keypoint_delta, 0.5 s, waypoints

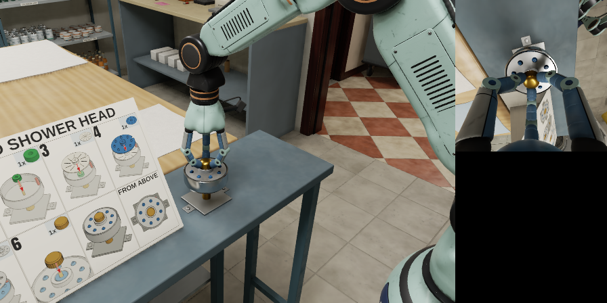R -45 475 728, 0 100 0, 1 0 -100, 21, tips 0 -18 146, 17 9 146, -16 10 146. Base. Camera 590, 1 53 85, 100 -1 0

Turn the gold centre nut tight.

R500499500524500470476499528t500513494i484492491m516490491 B500500500
